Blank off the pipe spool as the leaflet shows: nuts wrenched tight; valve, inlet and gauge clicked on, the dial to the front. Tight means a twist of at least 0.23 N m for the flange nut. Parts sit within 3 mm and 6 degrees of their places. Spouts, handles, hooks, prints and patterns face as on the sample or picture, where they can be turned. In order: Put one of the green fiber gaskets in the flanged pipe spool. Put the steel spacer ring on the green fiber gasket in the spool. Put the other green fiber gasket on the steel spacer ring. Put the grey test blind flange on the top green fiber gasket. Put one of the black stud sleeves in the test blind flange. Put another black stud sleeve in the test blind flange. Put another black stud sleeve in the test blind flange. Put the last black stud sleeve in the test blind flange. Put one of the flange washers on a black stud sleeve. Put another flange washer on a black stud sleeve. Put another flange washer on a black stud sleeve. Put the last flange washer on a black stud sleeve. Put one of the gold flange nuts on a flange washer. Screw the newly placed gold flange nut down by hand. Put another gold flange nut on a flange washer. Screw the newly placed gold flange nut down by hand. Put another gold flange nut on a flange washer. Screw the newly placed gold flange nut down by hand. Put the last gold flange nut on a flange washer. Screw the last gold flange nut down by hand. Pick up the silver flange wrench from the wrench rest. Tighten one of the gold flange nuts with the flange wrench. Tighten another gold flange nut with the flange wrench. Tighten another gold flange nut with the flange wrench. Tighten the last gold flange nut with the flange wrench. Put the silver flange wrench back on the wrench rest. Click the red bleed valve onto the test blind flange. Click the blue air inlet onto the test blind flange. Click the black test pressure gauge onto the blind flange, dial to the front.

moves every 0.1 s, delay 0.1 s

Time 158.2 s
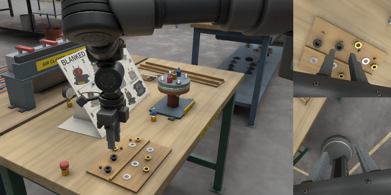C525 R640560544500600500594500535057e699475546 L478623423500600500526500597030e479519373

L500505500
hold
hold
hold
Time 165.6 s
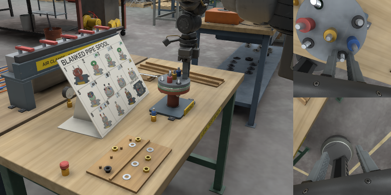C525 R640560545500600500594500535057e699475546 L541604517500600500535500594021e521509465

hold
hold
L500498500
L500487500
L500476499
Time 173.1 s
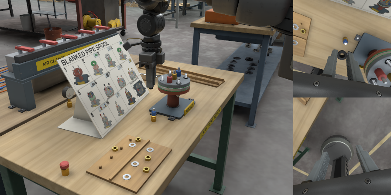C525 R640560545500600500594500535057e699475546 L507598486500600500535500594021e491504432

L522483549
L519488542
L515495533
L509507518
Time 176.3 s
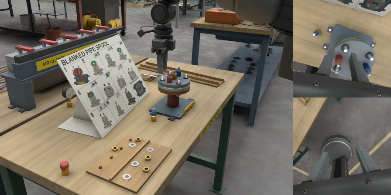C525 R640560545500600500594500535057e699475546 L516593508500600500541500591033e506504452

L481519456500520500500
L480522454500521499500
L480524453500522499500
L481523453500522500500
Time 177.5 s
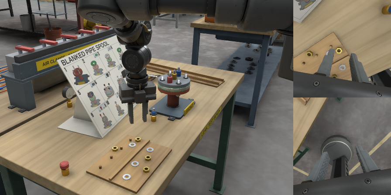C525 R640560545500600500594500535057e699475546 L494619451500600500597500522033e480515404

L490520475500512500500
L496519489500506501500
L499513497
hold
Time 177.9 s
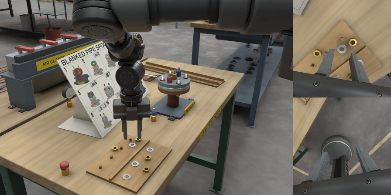C525 R640560544500600500594500535057e699475546 L490628441500600500600500508033e479520394

hold
hold
L500506500
L500513500
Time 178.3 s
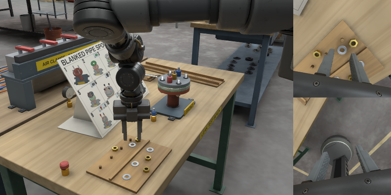C525 R640560545500600500594500535057e699475546 L490628442500600500600500508033e479521395

L500516500
L500513501
L500507500
hold
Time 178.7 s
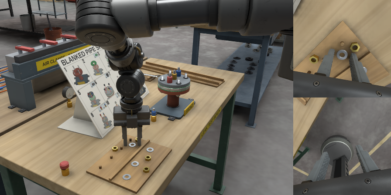C525 R640560545500600500594500535057e699475546 L490634442500600500600500508033e479524396

hold
L500500500500500500496
hold
L500500500500500500496
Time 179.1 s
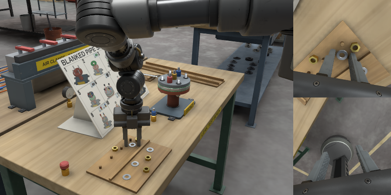C525 R640560545500600500594500535057e699475546 L490634442500600500600500508029e479525396

hold
L500500500500500500496
hold
L500500500500500500496
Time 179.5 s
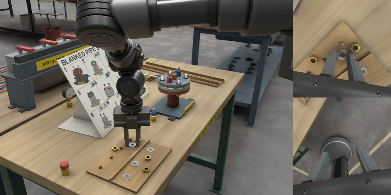C525 R640560545500600500594500535057e699475546 L490634442500600500600500508022e479525396

hold
L500500500500500500496
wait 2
L501488502
L504476505500499500500
L514469518500496500500
L524470531500494500500
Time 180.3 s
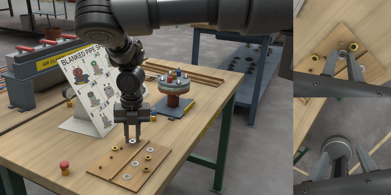C525 R640560545500600500594500535057e699475546 L491630443500600500600500508022e479522396

L530471541499493500500
L532473543499493499500
L532473544500492499500
L532474542500492500500
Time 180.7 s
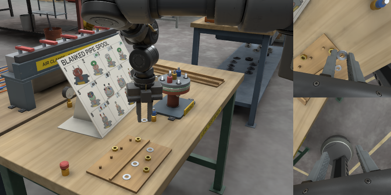C525 R640560545500600500594500535057e699475546 L502618458500600500598500518022e481517410

L532474543500492500500
L532474543500492500500
L532474544500492500500
L533474544500493500500e528477543
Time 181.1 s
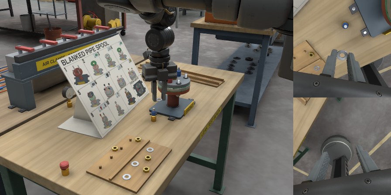C525 R640560545500600500594500535057e699475546 L514607476500600500596500529022e488512428

L533474543500493500500e532472542
L531475541500493500500e532477537
L527481535500493500500
L521490528501495500500
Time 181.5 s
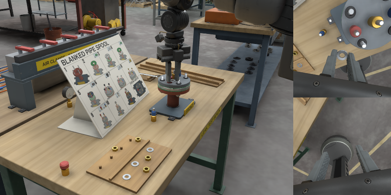C525 R640560545500600500594500535057e699475546 L527596494500600500592500539022e500503445

L511504516501497500500
L503515506
L499513500
hold
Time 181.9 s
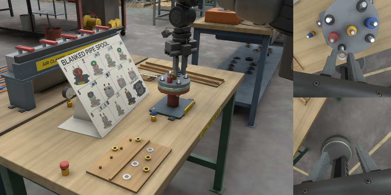C525 R640560545500600500594500535057e699475546 L533596502500600500590500544022e506504452

hold
hold
L500503500
L500507500
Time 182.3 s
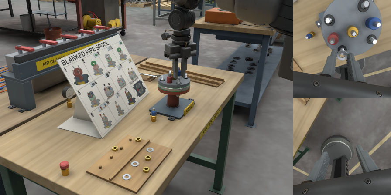C525 R640560545500600500594500535057e699475546 L533598502500600500590500544022e506505452

L500509500
L500509500
L500510499
L500509499500500500505
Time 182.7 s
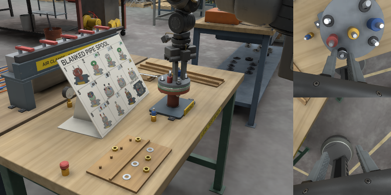C525 R640560545500600500594500535057e699475546 L533601502500600500590500544022e506507453

L500505500
L500502500
hold
hold
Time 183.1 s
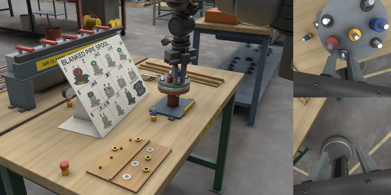C525 R640560545500600500594500535057e699475546 L533603502500600500590500544022e506509453

hold
hold
L500500500500500500510
hold
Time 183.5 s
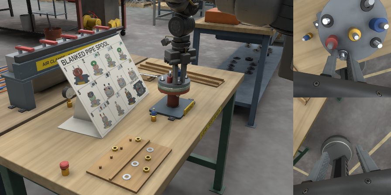C525 R640560545500600500594500535057e699475546 L533603502500600500590500544022e506509453

hold
hold
hold
hold
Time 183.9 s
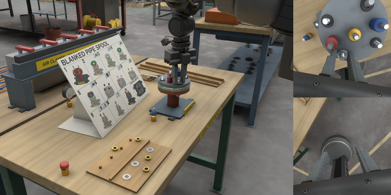C525 R640560545500600500594500535057e699475546 L533603502500600500590500544031e506509453

L500494500
L500482500
L498475495
L495478487499499500500
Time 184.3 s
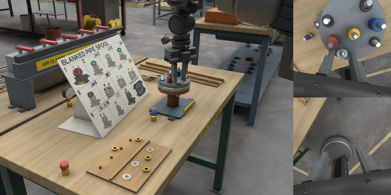C525 R640560545500600500594500535057e699475546 L533600502500600500590500544032e506507452

L489491475500497500500
L483508462500496500500
L478521453500495500500
L477525450499495500500e471512463
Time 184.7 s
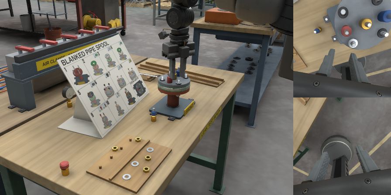C525 R640560545500600500594500535057e699476546 L529596493500600500589500547032e499504444

L478524450499495500500
L479523451500495500500
L479523451500495500500
L478524450500495499500
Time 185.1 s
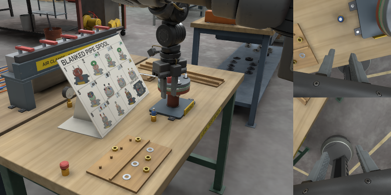C525 R640560545500600500594500535057e699476546 L520606472500600500585500553032e488510428

L477524450500495500500
L478524451500495500500
L479524451500495500500e488511452
L479523453500495500500e491511451
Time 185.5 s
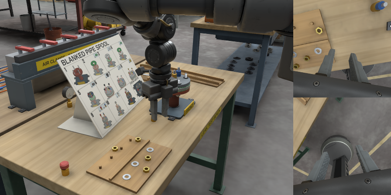C525 R640560545500600500594500535057e699476546 L511616451500600500581500559032e481517408

L484521462500496500500
L490522477
L495517491500499500500
L498509498
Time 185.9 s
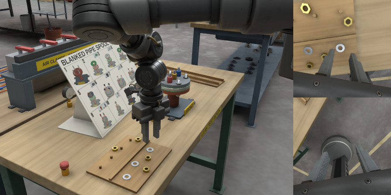C525 R640560544500600500594500535057e699475546 L505626435500600501577499563032e479522392

hold
hold
hold
L501507500
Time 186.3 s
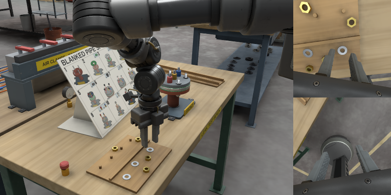C525 R640560545500600500594500535057e699475546 L505628435500600500577500564032e479524391

L501513501
L500516501
L500512501
L500507500
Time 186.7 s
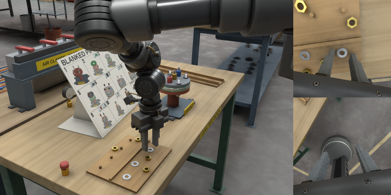C525 R640560545500600500594500535057e699475546 L505632435500600500577500564032e479526392

L500502499
hold
L501500500500500500496
L500500500
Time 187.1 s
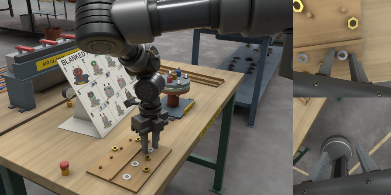C525 R640560545500600500594500535057e699475546 L505634435500600500577500564032e479528393

L500500500500500500496
L500500500500500500496
L500500500500500500496
hold
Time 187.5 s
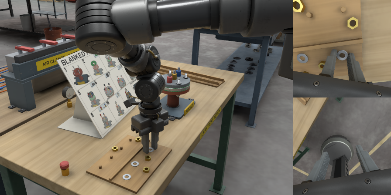C525 R640560545500600500594500535057e699475546 L505634435500600500577500564024e479528393

L500500500500500500496
hold
L500500500500500500505
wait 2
L500489501
L500478506
L499474521
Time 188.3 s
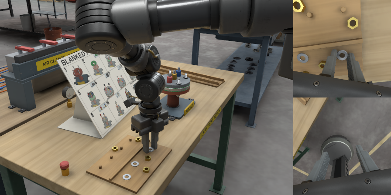C525 R640560545500600500594500535057e699475546 L505633435500600500577500564023e479527393

L498476536e503483531
L497479548
L496481553
L496482554
